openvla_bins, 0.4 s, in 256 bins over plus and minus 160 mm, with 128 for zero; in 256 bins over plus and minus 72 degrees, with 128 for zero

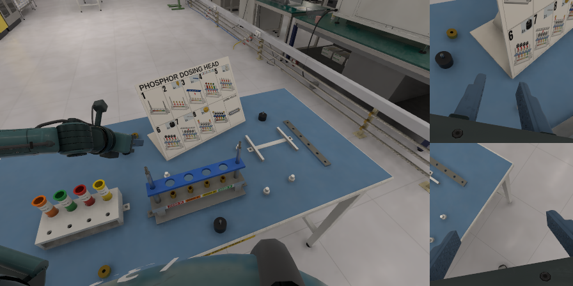R 485 25 325, 20 29 93, 92 28 -29, 110. L -253 -5 623, 18 1 98, 97 17 -18, 40. Base. Head 14 45. Camera 611, 0 -71 -70

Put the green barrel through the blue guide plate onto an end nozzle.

128 128 128 128 128 128 255 128 128 128 128 128 128 92 141 112 141 128 128
